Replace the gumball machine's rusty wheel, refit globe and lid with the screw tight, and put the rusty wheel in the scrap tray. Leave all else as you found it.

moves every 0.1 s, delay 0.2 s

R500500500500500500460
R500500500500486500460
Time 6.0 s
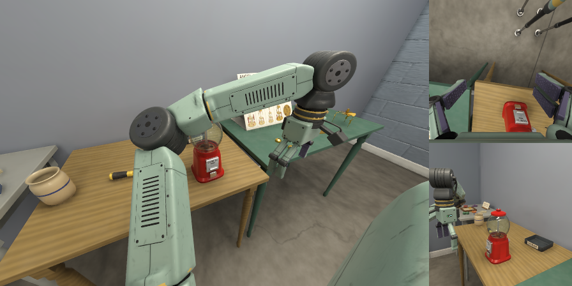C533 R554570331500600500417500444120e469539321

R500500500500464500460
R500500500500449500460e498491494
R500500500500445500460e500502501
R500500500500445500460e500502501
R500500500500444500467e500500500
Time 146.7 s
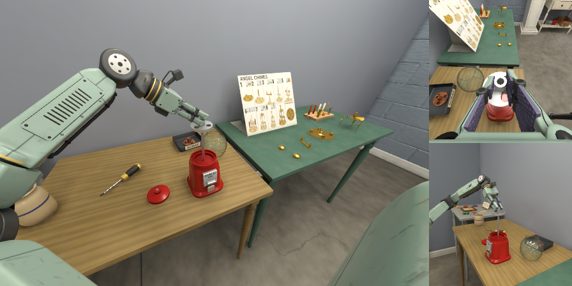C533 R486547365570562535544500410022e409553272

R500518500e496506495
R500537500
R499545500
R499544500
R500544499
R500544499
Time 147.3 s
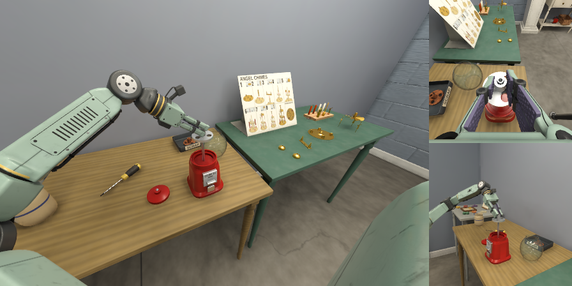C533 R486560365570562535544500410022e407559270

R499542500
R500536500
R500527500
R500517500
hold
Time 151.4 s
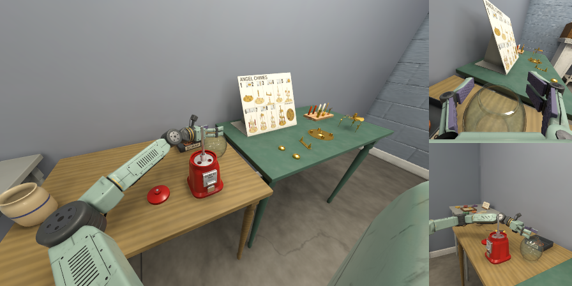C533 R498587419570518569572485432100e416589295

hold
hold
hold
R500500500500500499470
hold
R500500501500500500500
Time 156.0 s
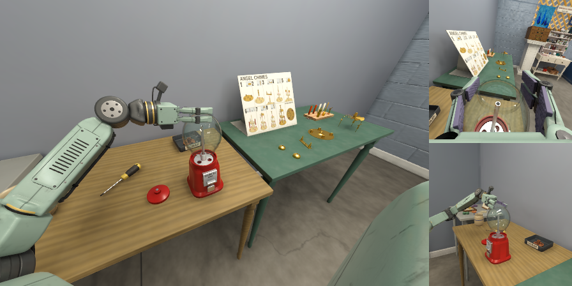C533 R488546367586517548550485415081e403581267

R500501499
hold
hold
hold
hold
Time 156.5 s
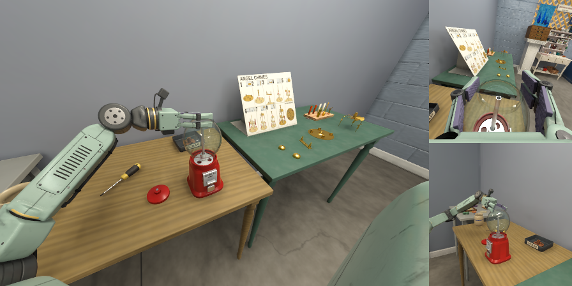C533 R488548367586518548550485415081e403583266

R500505500
R500510500
R499511500500500499500
R499509500
R500508499
R501507499
hold
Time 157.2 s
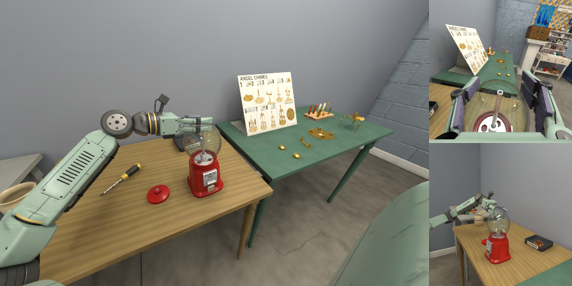C533 R488553367586517548550485415081e402586266

R500501500
hold
hold
R500500500500500500531
hold
hold
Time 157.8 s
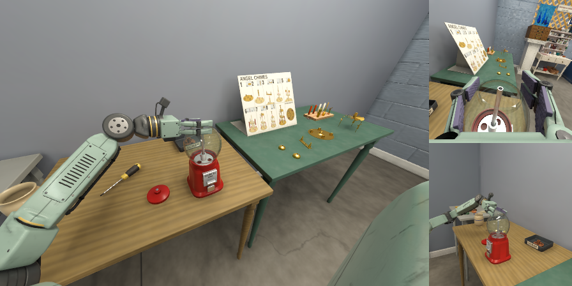C533 R488555367586517548550485415081e402588265

hold
hold
hold
hold
hold
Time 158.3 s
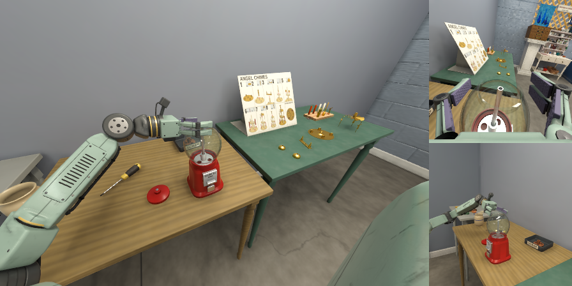C533 R488555367586517548550485415112e402588265

R500492500
R500477500
R492477495499498501500
R476493486497495501500
R463512480496493500500
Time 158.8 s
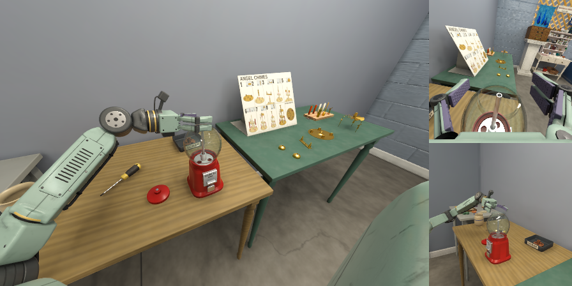C533 R488549366586517548550485415112e402585266

R460527479496493501500
R465537482496493503500
R467543484496491505500e499513454
R469545486495490506500
R470548489494488508500
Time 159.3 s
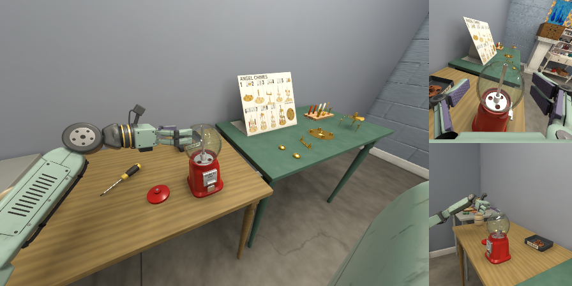C533 R470560357579523557561481423112e400589248

R472547493494486507500
R470547496495485506500
R468548495495484505500
R469546494495484505500
R470546492495484506500
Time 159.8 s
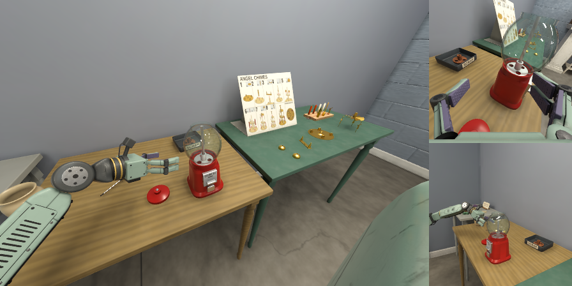C533 R454585352559537572580483443112e402591226

R471547492494484507500
R477542494495487506500
R486535497496490504500
R494523499498494502500e501484496
R498511500
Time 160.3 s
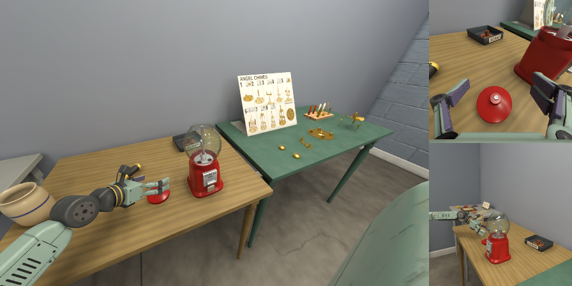C533 R440609349535548581594487467112e406586210

hold
R500500500499500501500
hold
hold
hold
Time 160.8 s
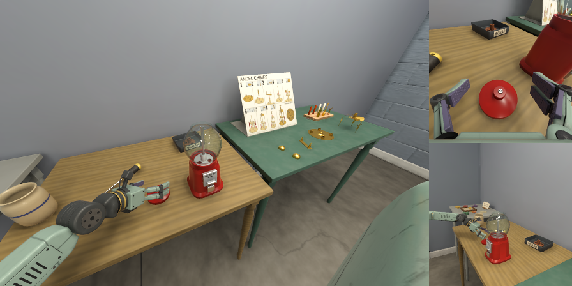C533 R439614349531550581595488471112e407582209

R500509501
R501518503
R501521503
R501517503
R501515502
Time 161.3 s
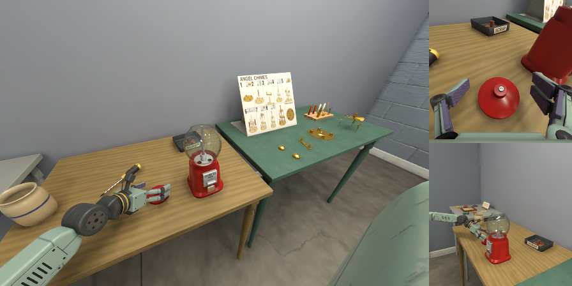C533 R439619349531550581595488471112e406583210

R501513502
R501508501
hold
hold
hold
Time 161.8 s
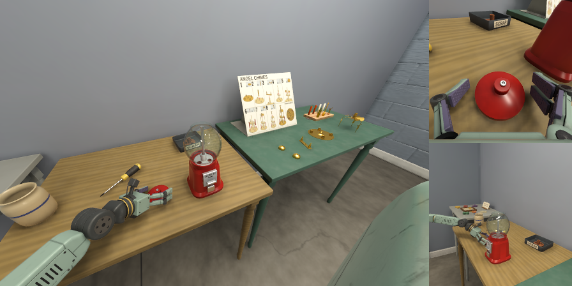C533 R440625350531550581595488471112e406586212

R500501500500500500470
hold
R500500500
hold
hold
hold
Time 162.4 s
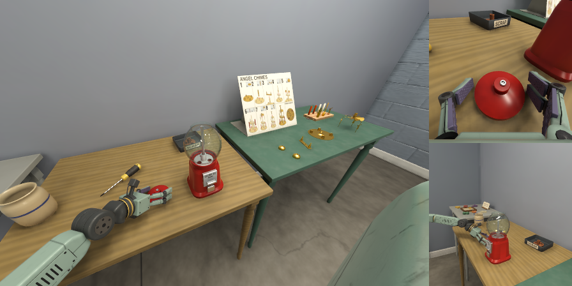C533 R440625350531550581595488471097e406586212

hold
hold
hold
hold
R500495500
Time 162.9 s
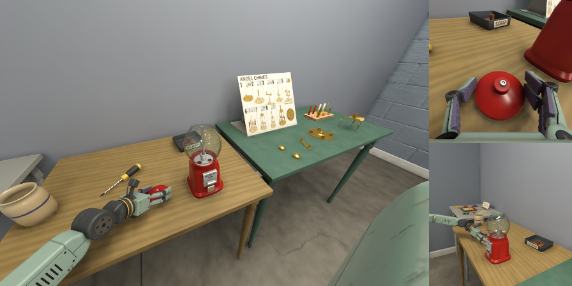C533 R440625350531550581595488471091e406585212

R500486500
R502472502500501500500
R507457505500503500500
R512449507500505500500
R514449508501505500500
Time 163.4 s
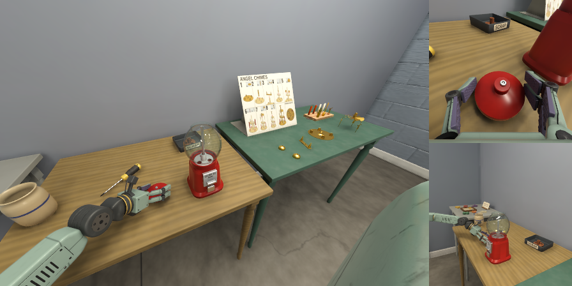C533 R440619350531550581595488471091e406583212

R514449509501505499500
R514450508501505499500
R515449507500507500500
R513449505500509500500
R512447505501510500500
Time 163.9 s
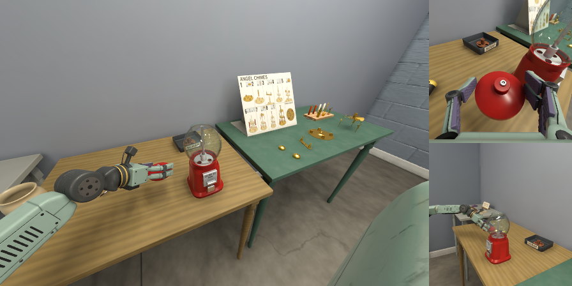C533 R447592355538550578592488462091e404573219

R511448505501510500500
R513449507501511499500
R515450509500511499500
R520452511500511500500
R526457511501511500500
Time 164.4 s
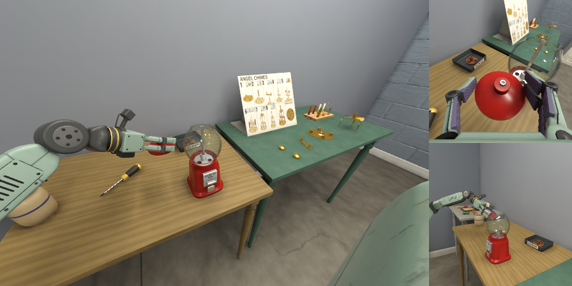C533 R454565357552550570584488446091e402567233

R535464512501512500500
R543474512500513500500
R548487511500513500500
R551495510501513499500
R542505507501511500500
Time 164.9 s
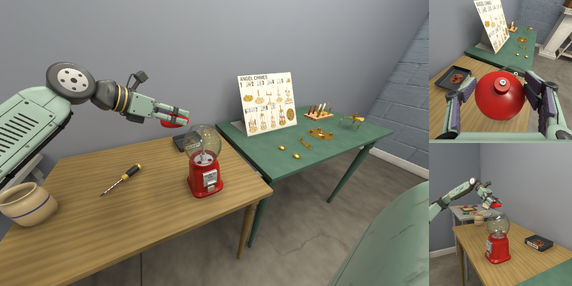C533 R469544363566550556570488429091e404558254

R529511504500508500500
R515511502500505499500
R506507501
R502502500
hold
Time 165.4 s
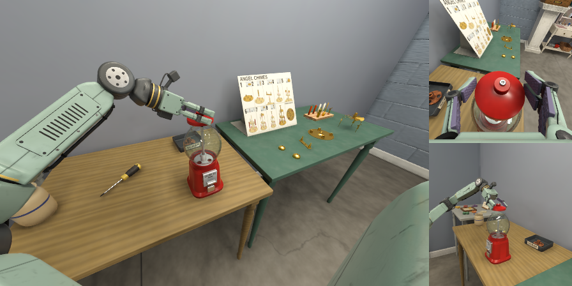C533 R488546367575550544556488418091e406559269

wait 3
R500500500
hold
hold
R500504500
R499508500500500501500
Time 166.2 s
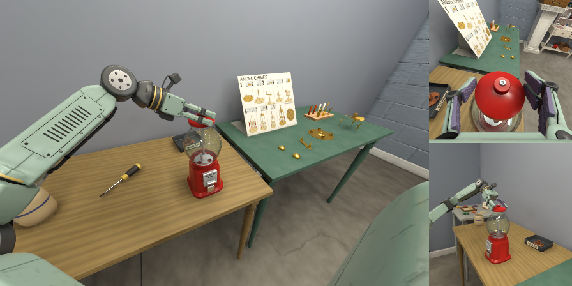C533 R489547367575549544555488418091e406559269

R499510500
R499509499
R500507499
R500506500
R500505500
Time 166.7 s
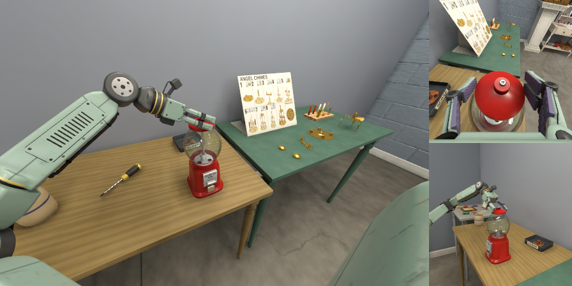C533 R489551367575550544556489418091e406561269

R500505500
hold
hold
R500500500501500500522
hold
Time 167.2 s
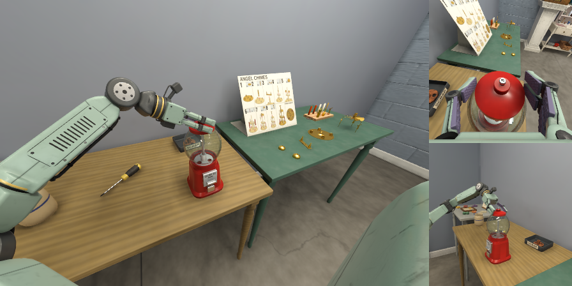C533 R489554367575550544556489418091e405563268

hold
hold
hold
hold
R500498500
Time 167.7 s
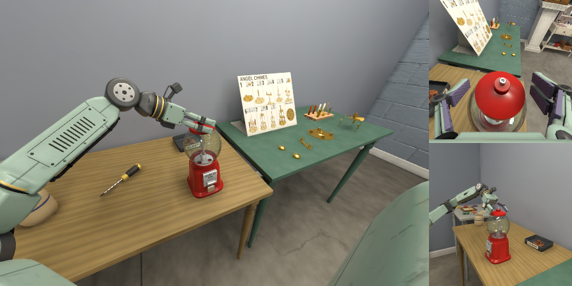C533 R489553367575550544556489418113e405563268

R500486500
R497475500499501501500
R482478498494501503500
R465491497488502504500
R455508497486503504500
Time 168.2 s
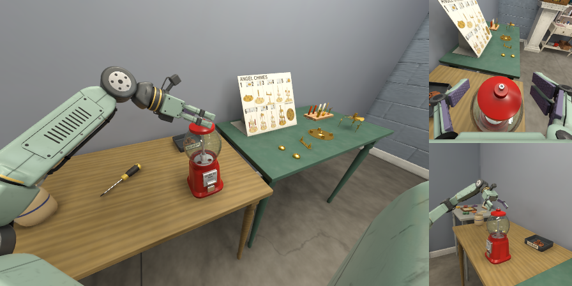C533 R487547367575551543555489417113e406560269

R452520498487504505500
R452527500488503506500e502499503
R455530502489501507500
R456533505490498509500
R457535508491496511500
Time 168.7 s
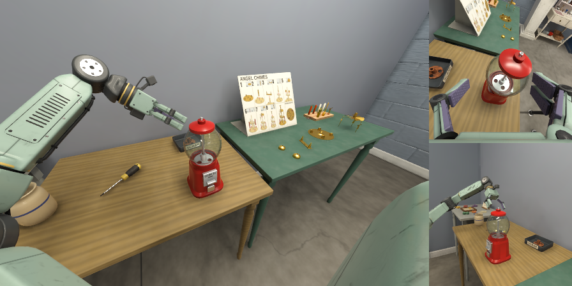C533 R464553366571565526553475419113e408557271

R459537511492494513500
R461538512492493514500
R462538512492493515500
R462539512492493516500
R461538510492493516500
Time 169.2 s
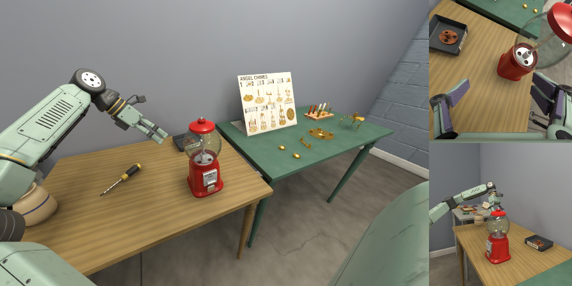C533 R442572370554582520565474428113e409555274

R460537508491494516500
R458535507491494515500
R457533507491494515500
R455532508492493515500
R456530509493492515500
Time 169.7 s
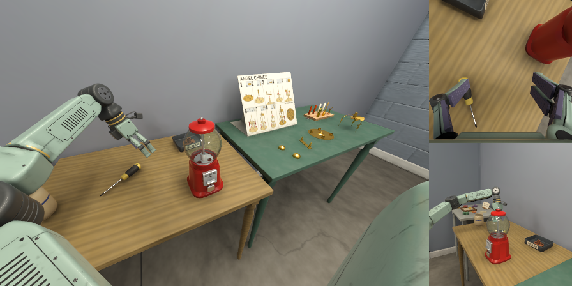C533 R421591375529595510578483440113e412554280

R457531509493491515500
R461531509494492514500
R472529507495493511500
R484524504496495508500
R494515502
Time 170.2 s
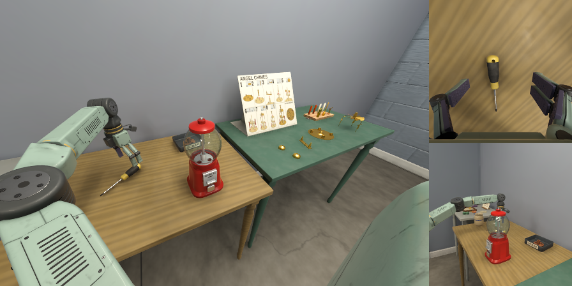C533 R399607379504600499588496453113e418556292

R498506501
R499501500500500501500
R500500500
hold
hold
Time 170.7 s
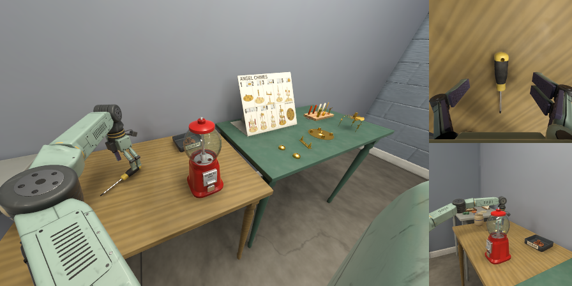C533 R396612380498600496590500456113e419559295

hold
R500514499500500500460
R500527499500501500460
R500530499500501500460
R500523499501500500460
R501513500501500500460
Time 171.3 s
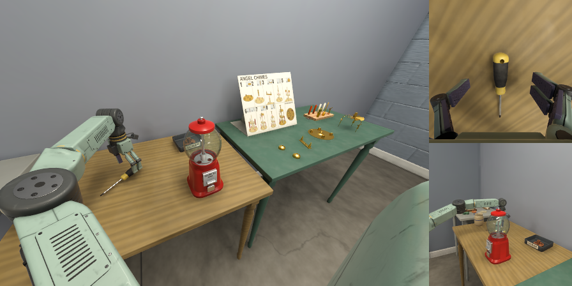C533 R396618380498600496590500456110e418561294

R500504500500500500465
hold
R500500500
hold
hold
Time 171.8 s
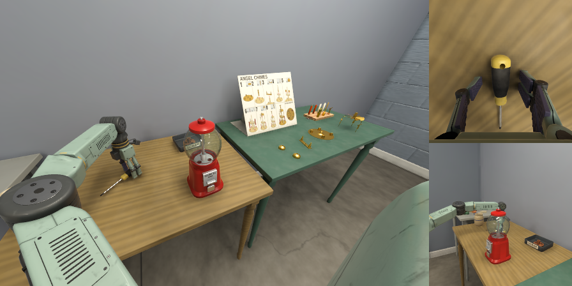C533 R396624379498600497590500456068e416564293

hold
R500500500500500500460
R500500500500500500460
R500500500500500500460
R500500500500500500464
hold
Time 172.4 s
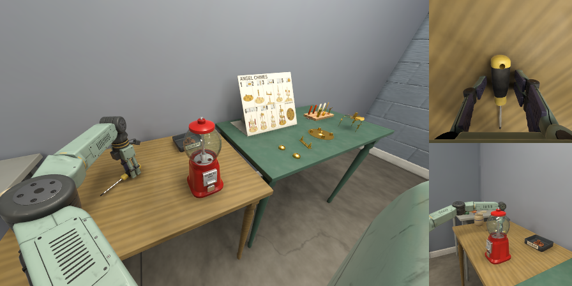C533 R396624379498600497590500456051e416564293

hold
hold
hold
hold
hold
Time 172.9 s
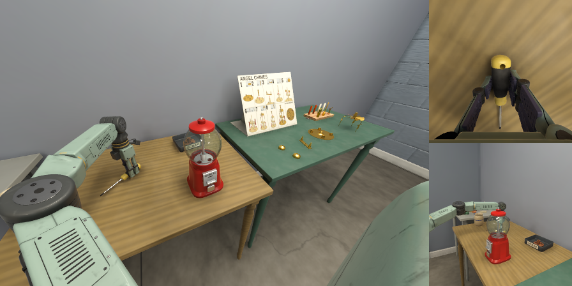C533 R396624379498600497590500456031e416564293

R501491500501500500500
R502475500503499499500
R509461498508498499500
R520454496514496499500
R529453494518496500500e485470452
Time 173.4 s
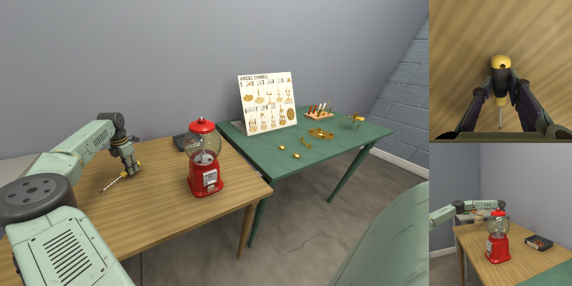C533 R397618379499600500590501457031e416562292

R534455493519496499500e486478452
R536458493518496498500e488489458
R537458493518496498500e490495462
R537457493518497498500e490503468
R537457494519498498500e492504471
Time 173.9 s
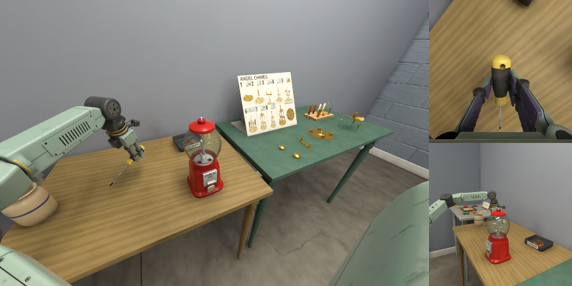C533 R413594376498595531593514466031e409550270

R536457495519498497500e495499473
R536456495518498496500e498495476
R534455494518498496500e499495478
R532455494518498496500
R531454495518498495500
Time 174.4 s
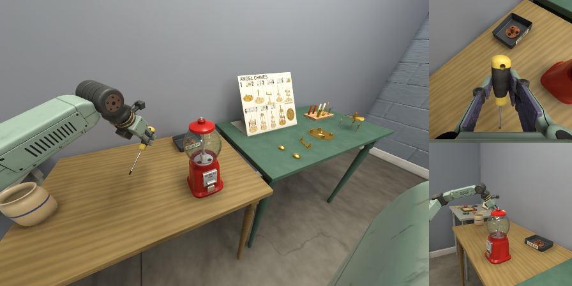C533 R433571373499579561595520476031e406549254

R529452495519498495500
R529450495519498495500e501497488
R528451494518497495500e498505500
R528452495516497495500e499502505
R528452495515497495500e503493504
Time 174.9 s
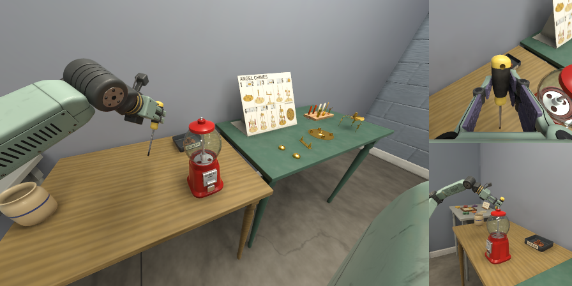C533 R449545370501554584598518487031e407546245

R531452494514498495500e504493511
R533455494513498495500e504495519
R536456495512498495500e505495528
R538457495511498495500e508492533
R539461495509498495500e511492538
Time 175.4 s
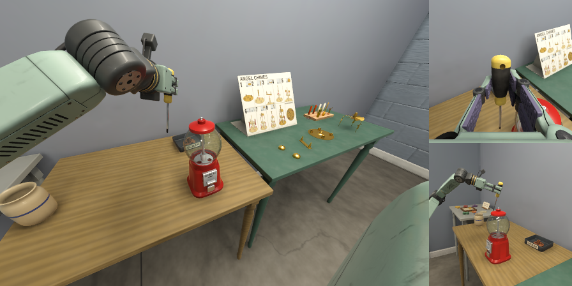C533 R465520367500530595599511496031e408544250

R540464495509498494500e514492542
R536474496509498495500e514497541
R527488497509498496500e509506535
R515499498507499497500e504510523
R507501499e501506510
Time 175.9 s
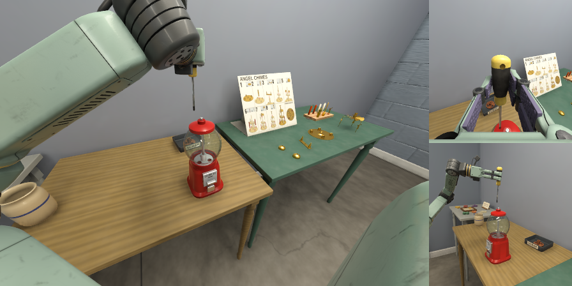C533 R485503364499514599600502501031e414541271

R502501500501500500500
R501500500
hold
hold
hold
hold
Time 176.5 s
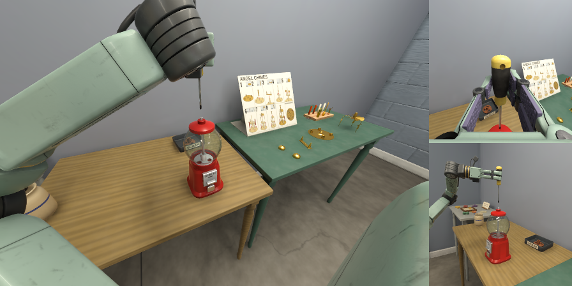C533 R488503364498509600600500502031e415543277

R500503501500506500500
R499506501500512499500
R498507501500515499500
R499507500500515500500
R500507500500515500500
R499507500500515500500
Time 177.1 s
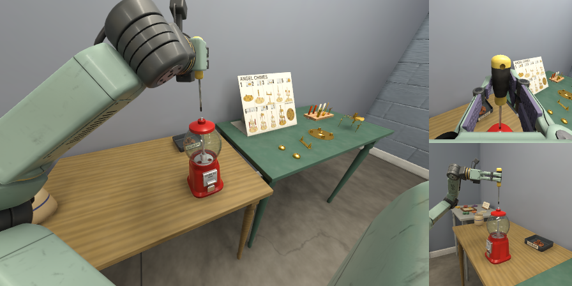C533 R488505364515509598599500485031e412552277

R499506501501515500500
R500506501501514500500
R500506501500508500500
R500504500
hold
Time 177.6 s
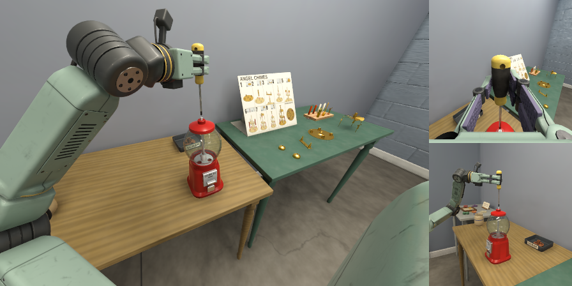C533 R487509365540509591592500460031e408568279

R500501500500500500500
hold
hold
R500504500500496500500
R500507499500494500500
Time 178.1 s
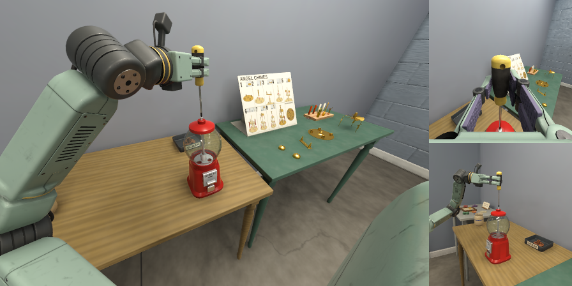C533 R487510365540509591591500460031e408570279

R500505499500502500500
R500503501499512500500
R499503502499518500500
R499503502499519500500
R499503502500519500500
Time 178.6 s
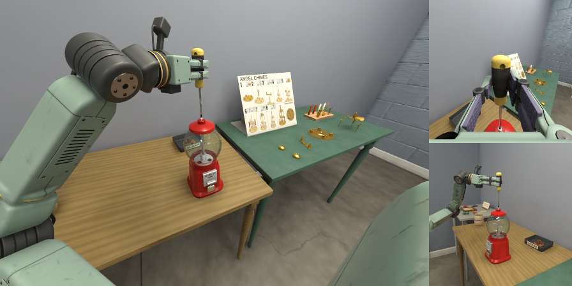C533 R487511364546509588589500454031e407572279

R500503501500519500500
R499503502500519500500
R500503502500519500500
R500503502500519500500
R500503502500519500500
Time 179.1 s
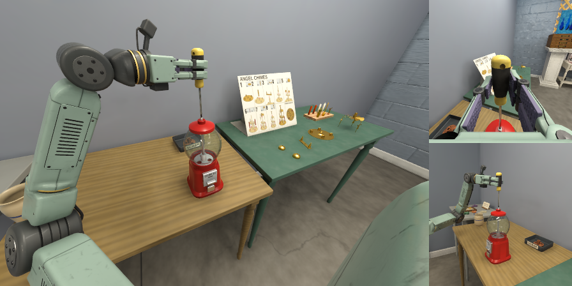C533 R486511365573509568568500427031e410583287

R500503502500519500500
R500503502500519500500
R500503502500519500500
R500503502500519500500
R500503502500519500500
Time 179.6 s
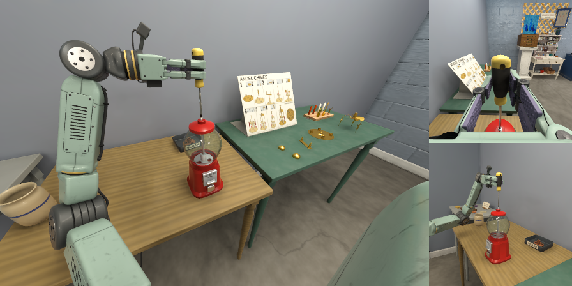C533 R486511365591509539540500408031e418585298

R500503502500519500500
R501503502500519500500
R501503502500519500500
R501503502500518500500
R500502502500517500500
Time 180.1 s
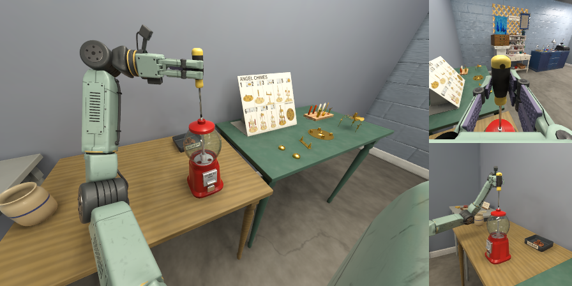C533 R486511366599509506506500400031e427580309

R500499501500507500500
R500496500500496500500
R500494499500487499500
R500496499500482500500
R500498499500480500500
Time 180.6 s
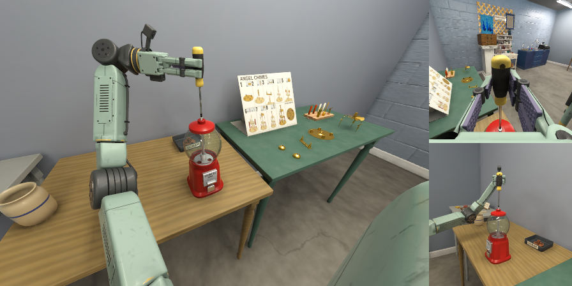C533 R486510366599509495495499400031e433574314

R499499498501480500500e480517481
R499500498500480500500
R500500499500480500500
R500500499500480500500
R500500499500480500500
